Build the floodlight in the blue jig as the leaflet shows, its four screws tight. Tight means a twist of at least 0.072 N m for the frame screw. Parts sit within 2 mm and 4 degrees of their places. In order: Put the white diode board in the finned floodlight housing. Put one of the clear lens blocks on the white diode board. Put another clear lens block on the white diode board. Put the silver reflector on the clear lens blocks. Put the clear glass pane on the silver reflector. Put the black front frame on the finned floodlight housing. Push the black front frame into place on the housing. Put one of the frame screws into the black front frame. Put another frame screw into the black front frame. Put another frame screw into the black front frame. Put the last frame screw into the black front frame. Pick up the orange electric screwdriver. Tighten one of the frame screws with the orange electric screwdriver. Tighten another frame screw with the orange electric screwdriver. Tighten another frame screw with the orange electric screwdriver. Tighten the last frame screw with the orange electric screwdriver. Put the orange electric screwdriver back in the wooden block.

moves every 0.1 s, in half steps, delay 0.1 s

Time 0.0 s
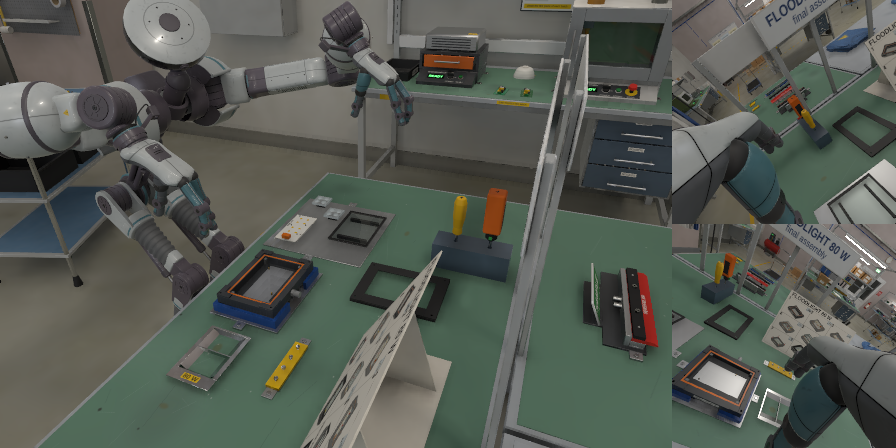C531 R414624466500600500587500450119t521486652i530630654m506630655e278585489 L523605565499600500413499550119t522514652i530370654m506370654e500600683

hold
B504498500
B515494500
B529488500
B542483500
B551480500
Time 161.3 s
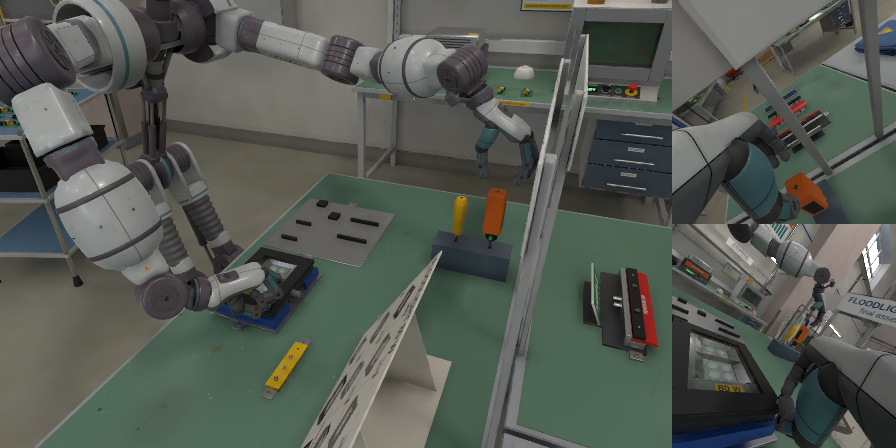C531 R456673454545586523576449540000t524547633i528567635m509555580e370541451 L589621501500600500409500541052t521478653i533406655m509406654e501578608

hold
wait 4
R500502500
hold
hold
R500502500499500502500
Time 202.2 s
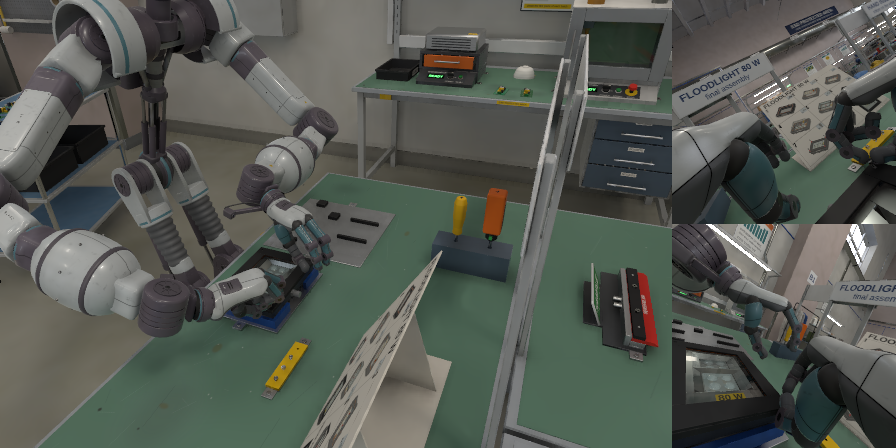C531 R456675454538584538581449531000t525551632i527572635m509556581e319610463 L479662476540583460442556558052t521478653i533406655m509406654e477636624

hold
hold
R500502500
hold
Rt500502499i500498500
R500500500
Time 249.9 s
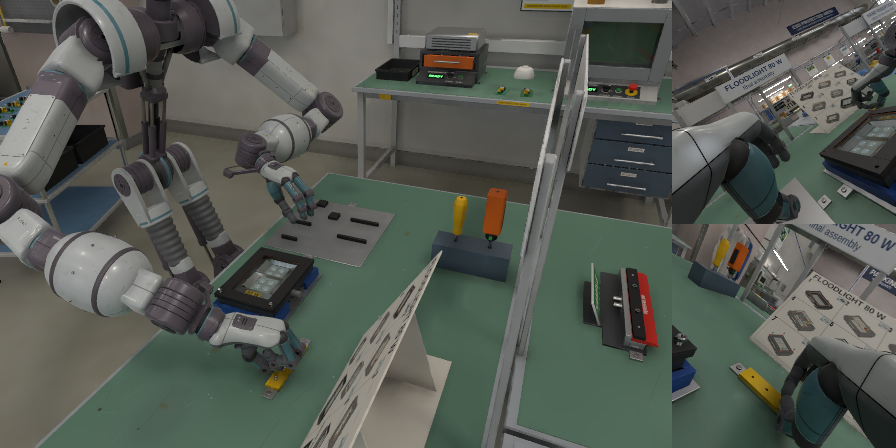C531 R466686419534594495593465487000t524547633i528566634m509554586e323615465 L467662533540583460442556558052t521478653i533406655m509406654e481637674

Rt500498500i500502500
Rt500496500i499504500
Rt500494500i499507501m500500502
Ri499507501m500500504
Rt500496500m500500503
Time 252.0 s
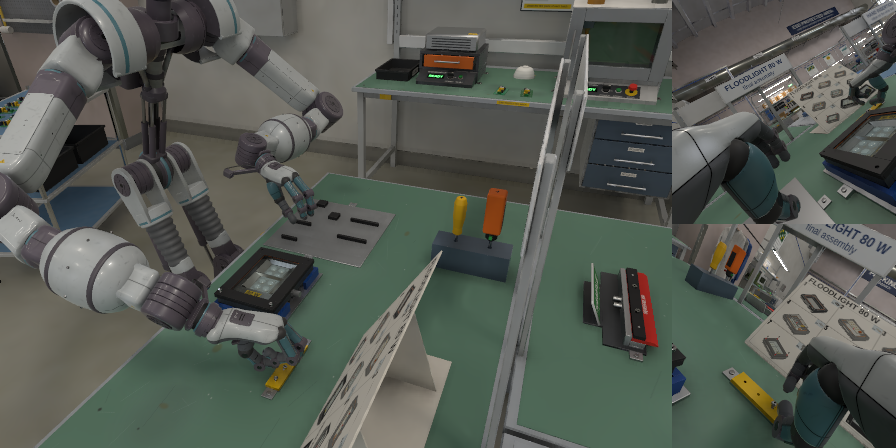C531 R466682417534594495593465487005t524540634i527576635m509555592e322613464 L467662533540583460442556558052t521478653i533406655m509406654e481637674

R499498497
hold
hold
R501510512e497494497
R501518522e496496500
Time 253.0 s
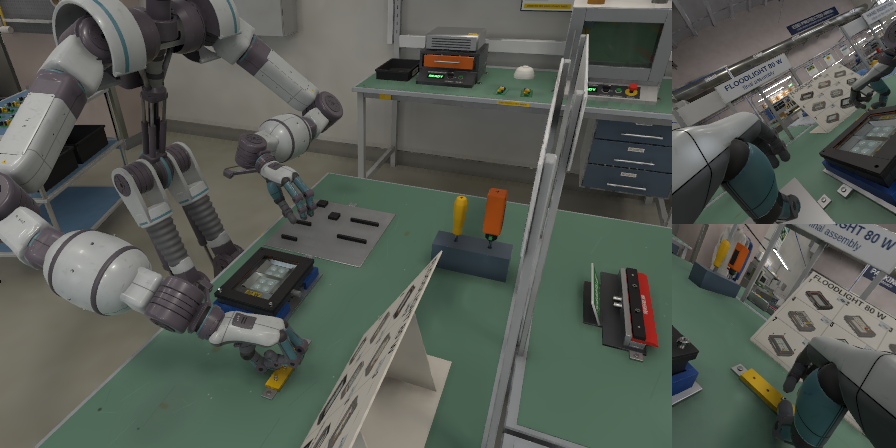C531 R466686420534594496593466487004t524541633i527576635m509555592e323614465 L467662533540583460442556559052t521478653i533406655m509406654e481637674

R504504500
hold
hold
Rt500500501i500499500
R502504501498500499500t500504501i500496501
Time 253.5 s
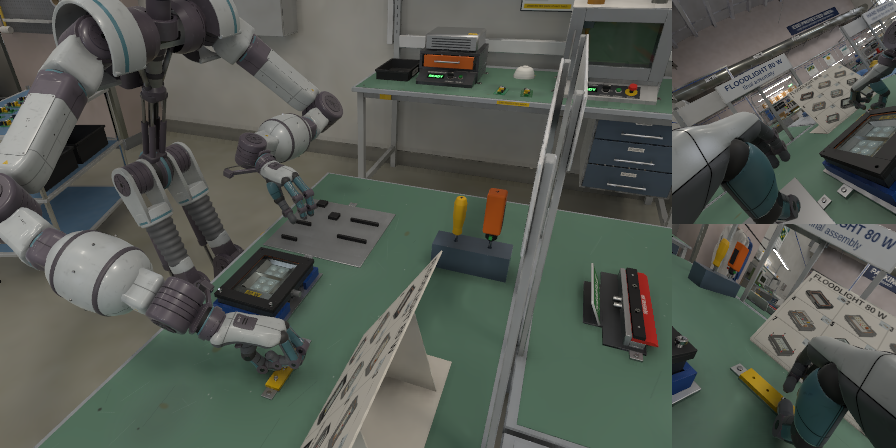C531 R466686419534594496593466487004t524542633i527576635m509555592e323614465 L467662533540583460442556558052t521478653i533406655m509406654e481637674

Rt500504500
Rt500504500i501495500
R500502500t500503500i501495500
Rt500499501i501495500
Rt500498500i500498500
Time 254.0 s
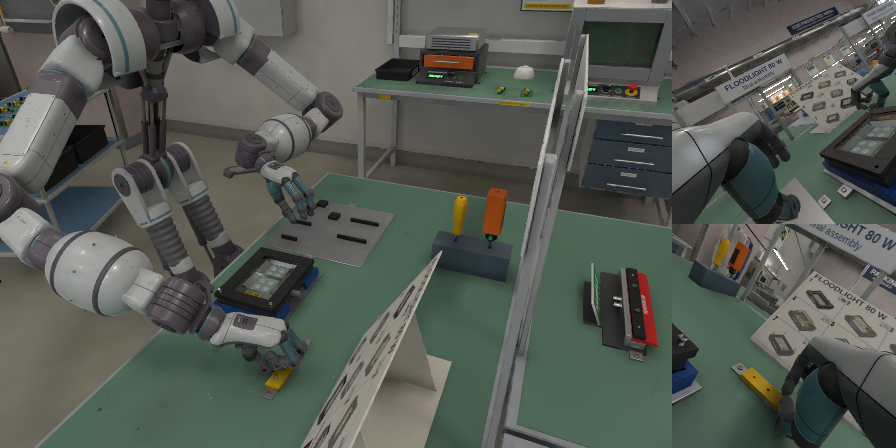C531 R466686419534594495593466487000t525547633i528569636m509555592e323614465 L467662533540583460442556558052t521478653i533406655m509406654e481637674

Rt500500499i500499498
Rt500503498i500498497m500499496
Ri500497498
Rm500500496
Rt500503500m500500496
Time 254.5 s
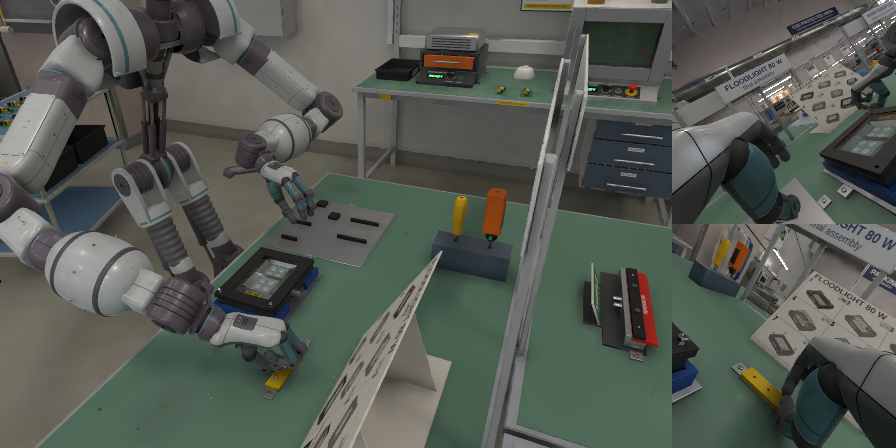C531 R466686419534594495593466487000t524546632i527569635m509554589e323614465 L467662533540583460442556558052t521478653i533406655m509406654e481637674

Rt500502500m500500496
Rt500501501i500498499m500500496
Rm500501497
Rm500501499
R500500500499500493500m500500501
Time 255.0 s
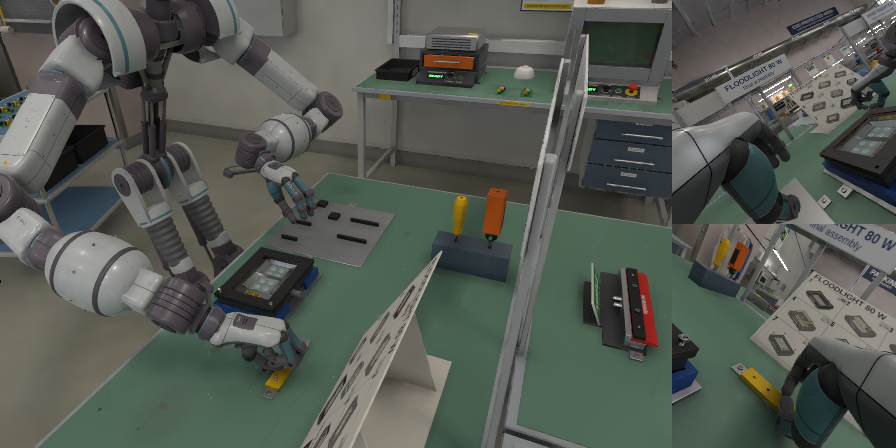C531 R466686419534594495593466487000t524546633i527569636m509555583e323614465 L467662533540583460442556558052t521478653i533406655m509406654e481637674

R500500500498500484500
R497500501498500479500
R497498501498500479500t500501499
R498496499497500483500t500503499i500498499m500500499
R498494499497502488500i500497499m500500498
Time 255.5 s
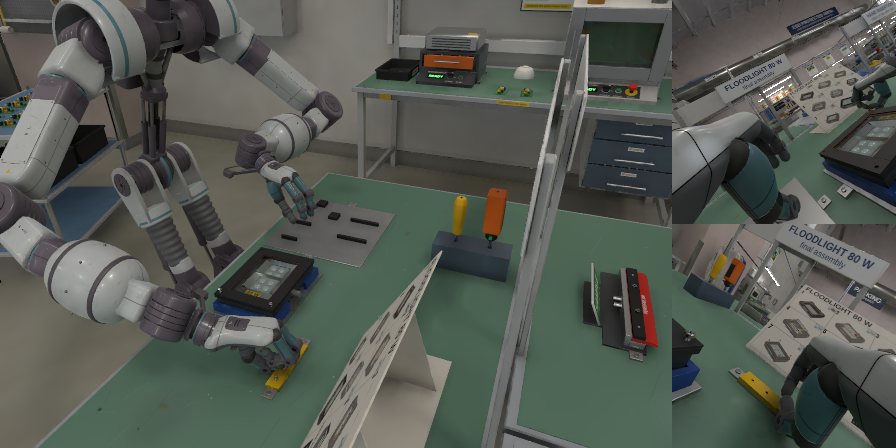C531 R466685420547588494587453488000t524547633i528567635m509555584e320622470 L467662533540583460442556559052t521478653i533406655m509406654e481637674

R498480499m500501497
R498464504501500498500t501503499
R496446514500496500500m500501498e476454474
R492440532500494500500i501497499
R489440550499490502500m500500498
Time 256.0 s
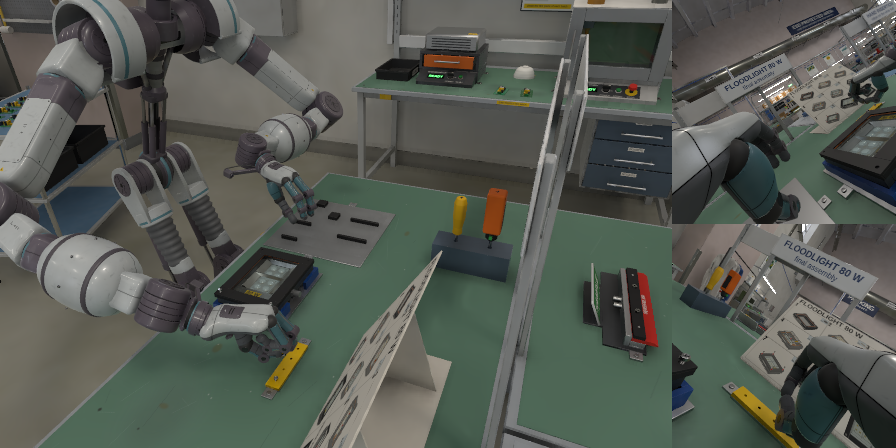C531 R466676421551586493585449489000t524548633i528566635m509556581e316620470 L467662533540583460442556558052t521478653i533406655m509406654e481637674

R484452570501486503500
R481470586501482503500t500504498i500496498
R479486596502480501500
R479494600502480501500e467486505
R478500602502478501500e472488505
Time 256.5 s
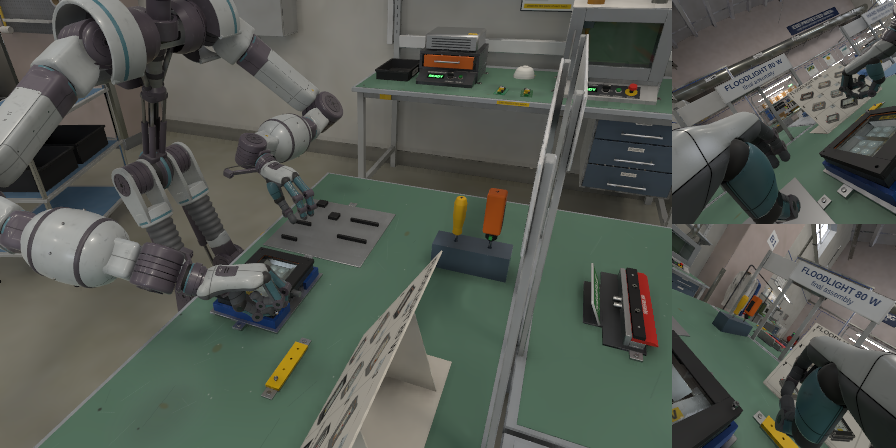C531 R461667443550587500587450501000t524548633i528566635m509556579e306609466 L467662533540583460442556558052t521478653i533406655m509406654e481637674

R479498600502478501500e475494506
R477504601502478501500
R477500599500480500500
R477500599502480501500
R479500600502478501500
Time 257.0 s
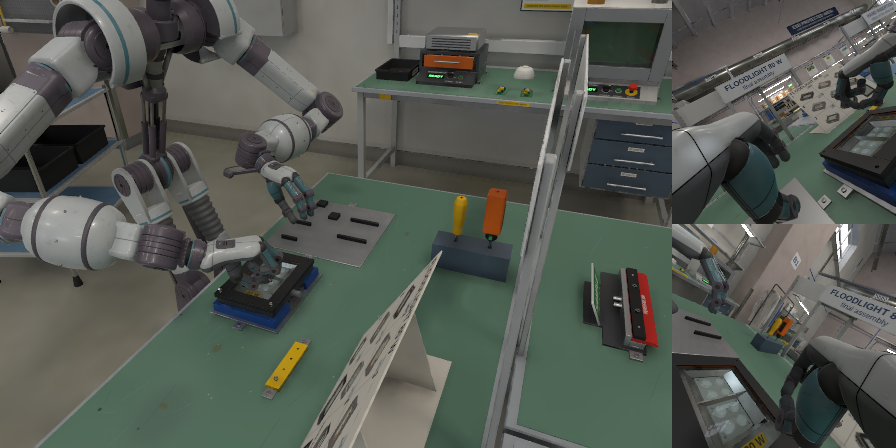C531 R455667470548587509585451517000t524548633i528566635m509556579e298606468 L467662533540583460442556558052t521478653i533406655m509406654e481637674

R479502600503478499500
R479502600503480499500e487506510
R477502599501480498500e490506509
R480504594501480498500e493512510
R482510589503480499500e497520512
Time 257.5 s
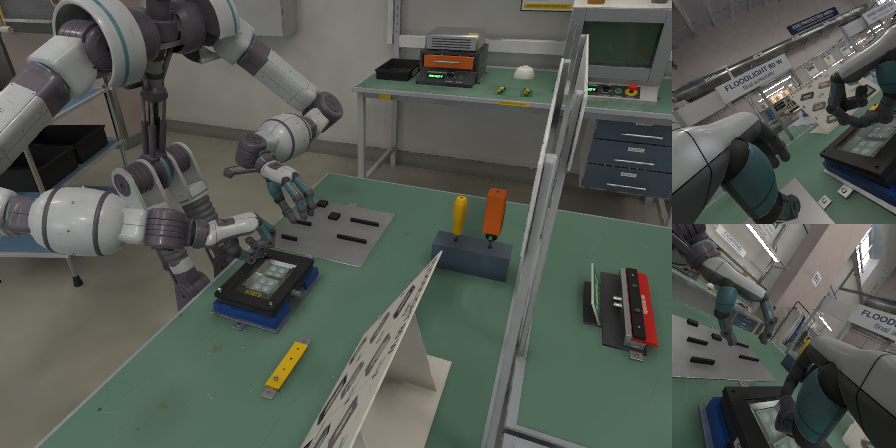C531 R448667497547587518580450532000t524548633i528566635m509556579e294606470 L467662533540583460442556558052t521478653i533406655m509406654e481637674

R487512569503486499500
R490518548501490498500
R494518524
R499512508
R500506500
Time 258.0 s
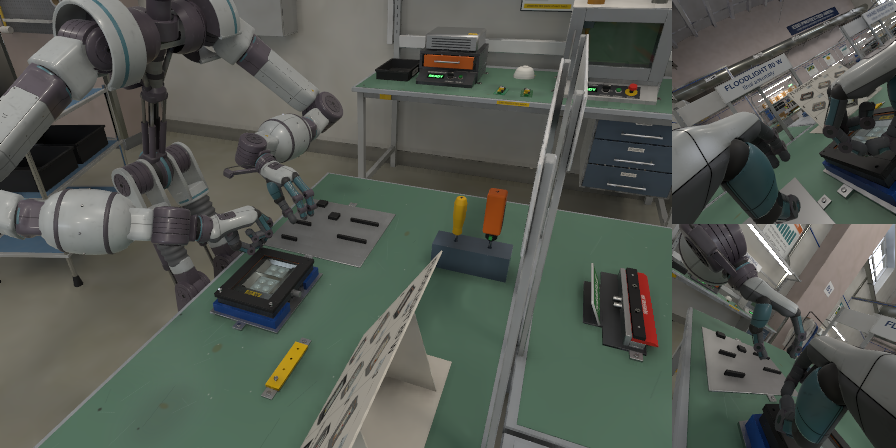C531 R445671510546586523576449540000t524548633i528566635m509556579e294611473 L467662533540583460442556558052t521478653i533406655m509406654e481637674

hold
hold
hold
R504500491498500505500
R509500480495500511500
R517500466493498516500
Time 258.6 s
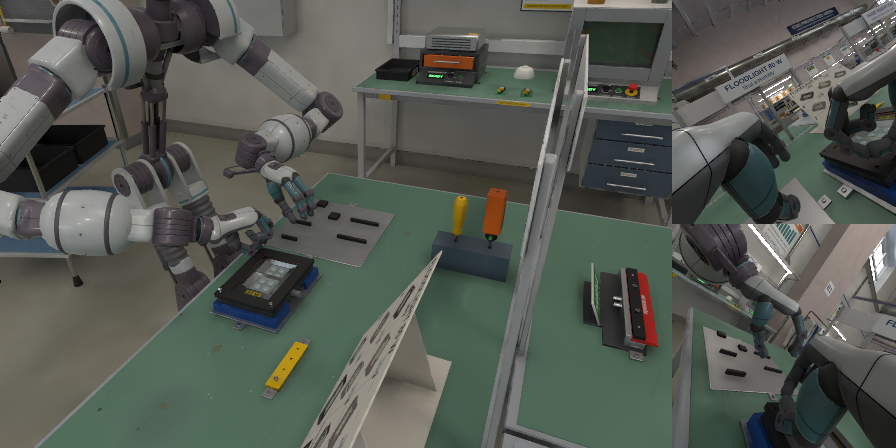C531 R446672510545587523577450540000t524548633i528566635m509556579e294611472 L467662533540583460442556558052t521478653i533406655m509406654e481637674

R521502459490498522500
R522500451486500527500
R523498449486502527500
R520500456489502524500
R515502467492500518500
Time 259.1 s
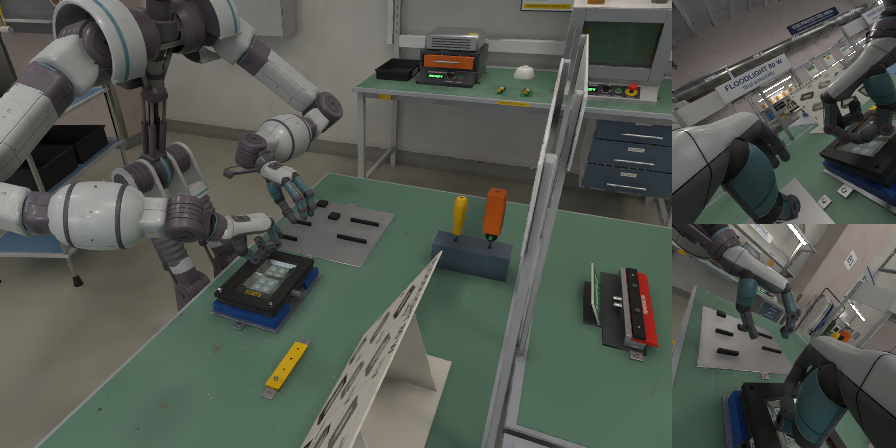C531 R450672498527595514585470544000t524548633i528566635m509556579e305606465 L467662533540583460442556558052t521478653i533406655m509406654e481637674

R509510480492500512500
R504514491
R501512498
hold
hold
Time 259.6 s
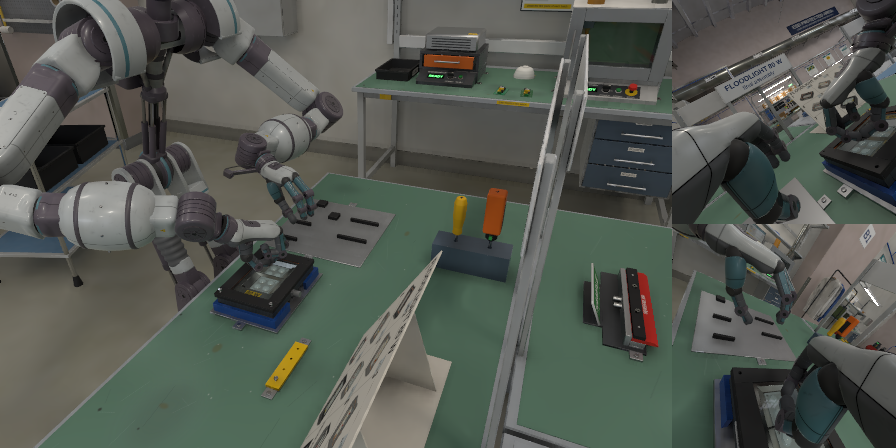C531 R452675493517598509587480545000t524548633i528566635m509556579e311607464 L467662533540583460442556558052t521478653i533406655m509406654e481637674

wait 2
R500502500
R500504500
R500504500
hold
R500502500
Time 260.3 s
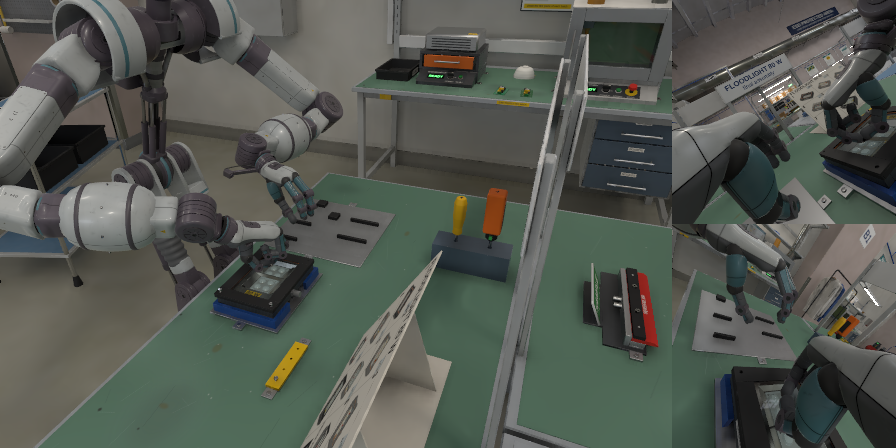C531 R452675493518598509587480545000t524548633i528566635m509556579e311608464 L467662533540583460442556558052t521478653i533406655m509406654e481637674

R500504500
R500500500
hold
hold
Rt501503499
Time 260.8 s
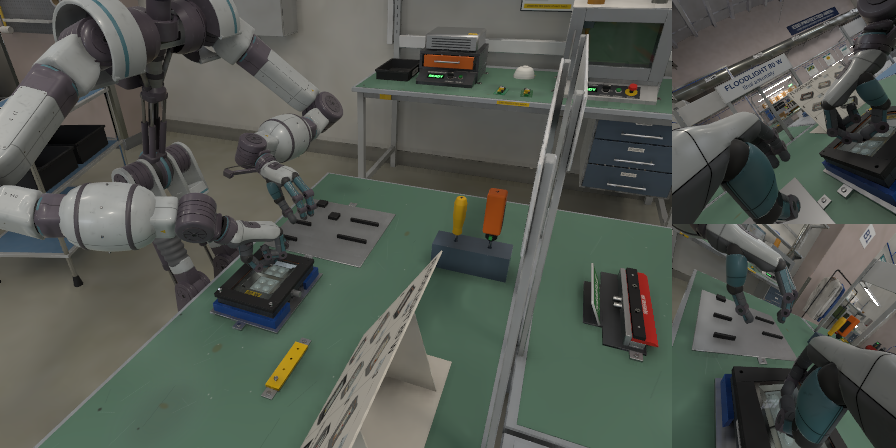C531 R452675493518598509587480545000t524548633i528566635m509556579e311608464 L467662533540583460442556558052t521478653i533406655m509406654e481637674

hold
hold
hold
hold
R500502500
hold
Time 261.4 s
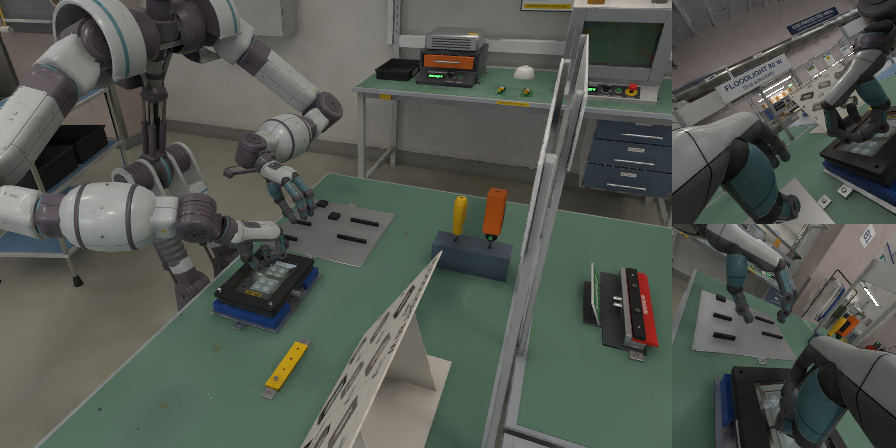C531 R452675493518598509587480545000t524548633i528566635m509556579e311608464 L467662533540583460442556558052t521478653i533406655m509406654e481637674

R500500500
hold
hold
hold
hold
hold
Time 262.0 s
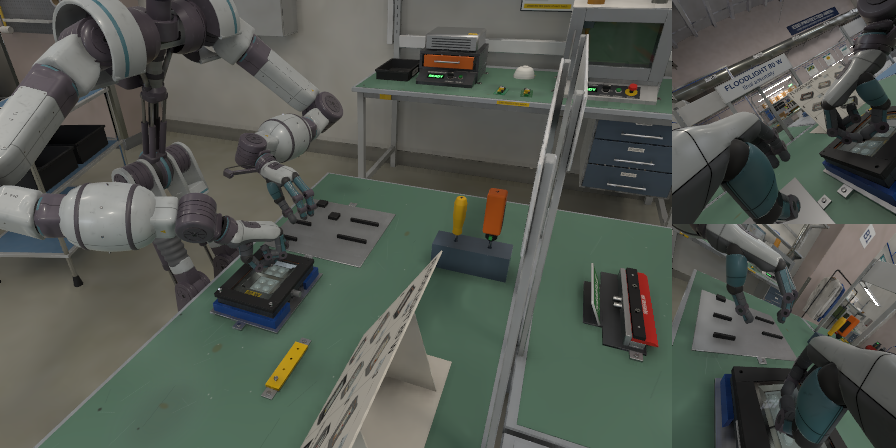C531 R452675493518598509587480545000t524548633i528566635m509556579e311608464 L467662533540583460442556558052t521478653i533406655m509406654e481637674

hold
Rt501501500i501498499
Rt500499500i500501500
hold
Rt500499500
Rt500496500i499505500m500499505
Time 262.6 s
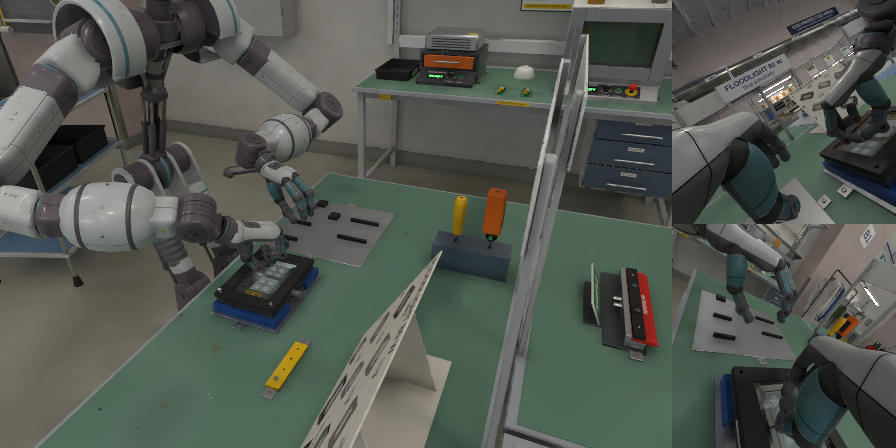C531 R452675493518598509587480545000t524547633i528567635m509556579e311608464 L467662533540583460442556558052t521478653i533406655m509406654e481637674

Rt500495500i499506500
Rt500492500i499508500m500500507
Rm500500507
Rt500497500m500500507
hold
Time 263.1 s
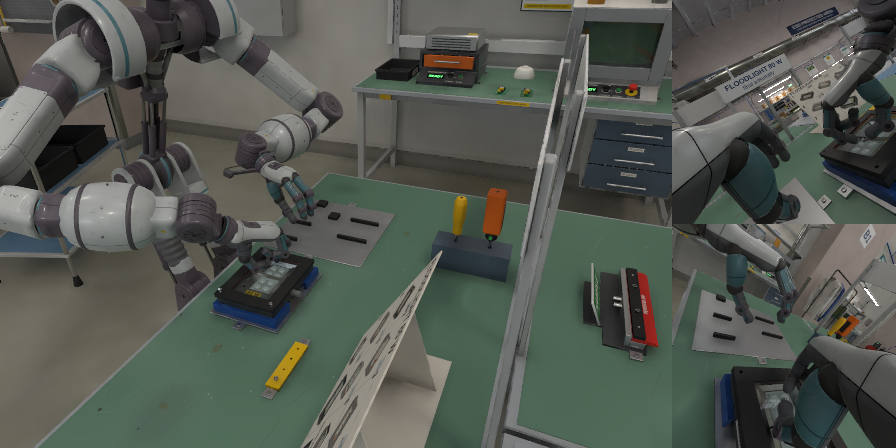C531 R452675493518598509587480545006t524539633i527576635m509555589e311608464 L467662533540583460442556558052t521478653i533406655m509406654e481637674

R500498500t500501500m500500503
R500494500
R501490498
R502486496
R504484491
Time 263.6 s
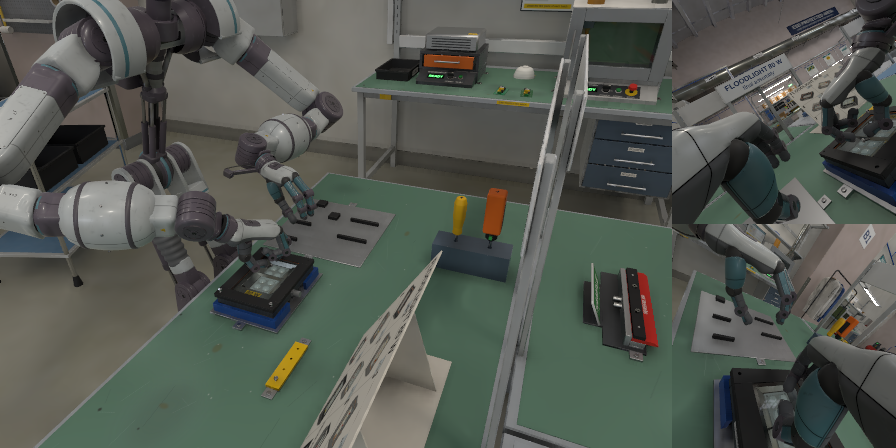C531 R452674493518598509587480545005t524540633i526576635m509554592e311607464 L467662533540583460442556558052t521478653i533406655m509406654e481637674

R507482485
R507486485
hold
hold
hold
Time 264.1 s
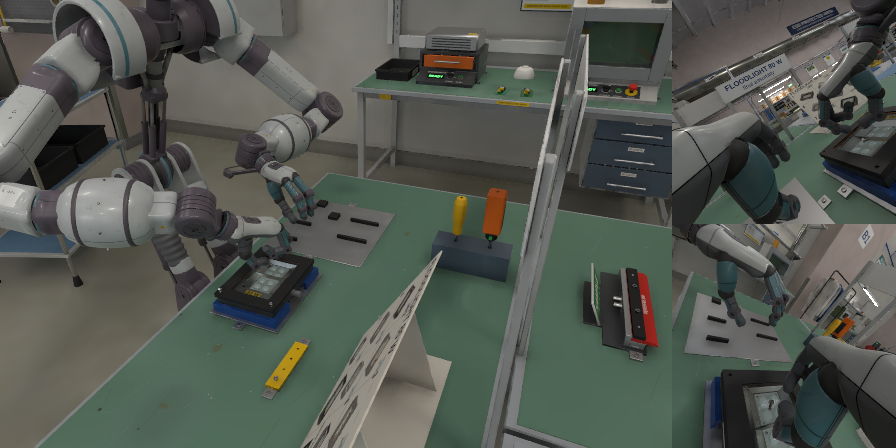C531 R453671490518598509587480545005t524540633i526576635m509554592e312606463 L467662533540583460442556558052t521478653i533406655m509406654e481637674

hold
Lt500501501i500498501m500502500
Lt500509502i498488502m499514493
Lt500522501i494480501m498534471
Lt500529499i493472499m499535456
Lt500525497i492478497m503521452
Li493487497
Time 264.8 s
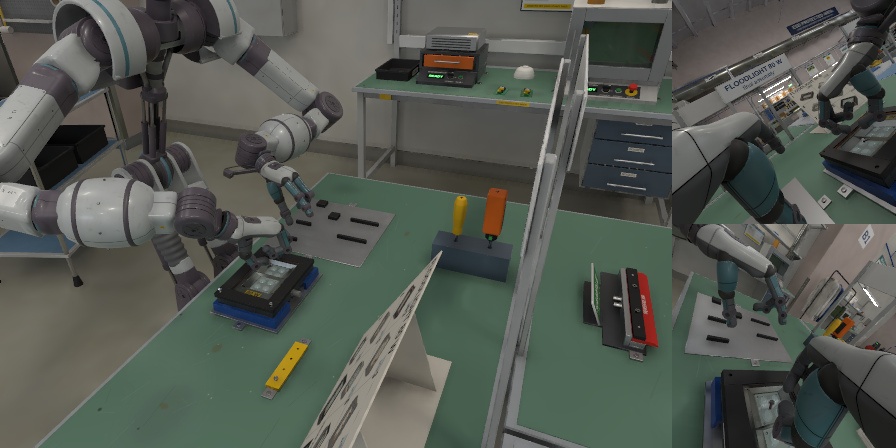C531 R453671490518598509587480545005t524540633i526576635m509554592e312606463 L467662533540583460442556558074t521505654i527379655m508443616e481637674

Li496495498
Lm500500495
Li500501500
R495500496501500498500 L499500497t500497501i499503501
R489498486503502493500 L498500495501502503500t500493502i499505501
